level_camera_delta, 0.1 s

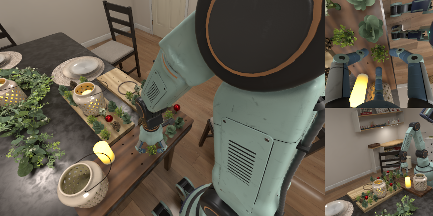R -46 577 277, -5 100 -4, 4 -3 -100, 56, tips 0 -36 147, 31 18 147, -31 18 147. Base. Head -42 50. Camera 676, 0 76 64, 100 0 0

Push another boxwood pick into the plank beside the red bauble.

R500520499500500500501t500500500i500500500m500500500 B500500500
